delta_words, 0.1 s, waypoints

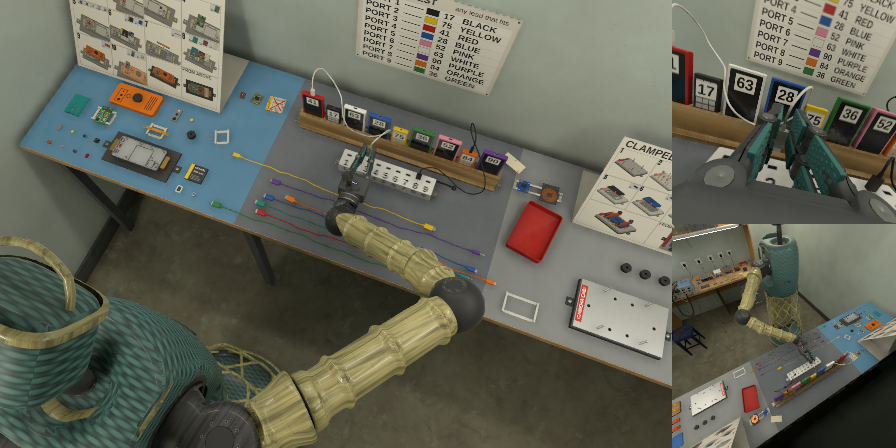R 101 1330 766, 36 0 93, 93 1 -36, 15. Base. Camera 2242, 0 93 38, 100 0 0

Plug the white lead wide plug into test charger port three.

R right 1 down 5 away 1 tipaway 0 close 7 B500500500
